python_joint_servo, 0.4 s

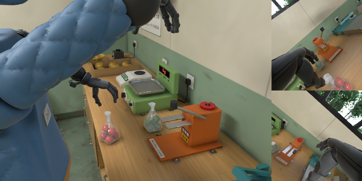R joints 121 7 -79 85 -98 99 -104, 461 36 604, 0 0 -100, 100 0 0, 96, tips 17 -13 122, 29 106 124, 6 107 125, -18 107 121. L joints 100 100 -135 138 10 -30 66, 348 351 223, 24 -6 -97, -94 24 -25, 61, tips 17 -8 124, 27 -85 125, 6 -86 125, -16 -86 121. Torso joints 542. Camera 198 -625 710, 27 87 -41, 95 -30 -2
right.servo_j([2.110, 0.126, -1.380, 1.482, -1.707, 1.734, -1.808])
right.gripper.move(0.096)
right.move_thumb(0.017, -0.013, 0.122)
right.move_index(0.029, 0.106, 0.124)
right.move_middle(0.006, 0.107, 0.125)
right.move_ring(-0.018, 0.107, 0.121)
left.servo_j([1.737, 1.751, -2.352, 2.401, 0.175, -0.521, 1.149])
left.gripper.move(0.061)
left.move_thumb(0.017, -0.008, 0.124)
left.move_index(0.027, -0.085, 0.125)
left.move_middle(0.006, -0.086, 0.125)
left.move_ring(-0.016, -0.086, 0.121)
torso.move(0.542)

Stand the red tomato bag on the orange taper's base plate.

right.servo_j([2.110, 0.127, -1.380, 1.485, -1.707, 1.734, -1.806])
left.servo_j([1.717, 1.677, -2.458, 2.346, -0.113, -0.508, 1.413])
left.move_thumb(0.017, -0.007, 0.124)
left.move_index(0.027, -0.086, 0.125)
